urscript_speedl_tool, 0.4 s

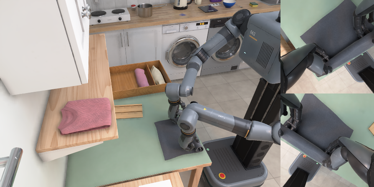R 207 840 762, 72 69 9, -68 72 -12, 20, tips 17 28 124, 25 66 125, 6 65 124, -13 40 67. L 235 841 602, 71 69 17, 68 -73 13, 19, tips 17 -29 124, 25 -65 125, 6 -65 125, -13 -40 67. Base. Camera 1699, -3 64 77, 100 5 0

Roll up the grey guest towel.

speedl(in_tool([0.000, 0.021, -0.021, -0.31, -0.01, 0.00]), a=5) # right
rq_move(189) # right
set_thumb([0.001, -0.004, 0.000]) # right
set_index([-0.001, 0.004, 0.000]) # right
set_middle([0.000, 0.008, 0.000]) # right
set_ring([0.000, 0.000, 0.000]) # right
speedl(in_tool([0.001, -0.020, -0.019, 0.32, 0.00, 0.00]), a=5) # left
rq_move(186) # left
set_thumb([0.000, 0.004, 0.000]) # left
set_index([0.001, -0.007, 0.000]) # left
set_middle([0.000, -0.007, 0.000]) # left
set_ring([0.000, 0.000, 0.000]) # left
set_base([0.000, 0.000, 0.000])
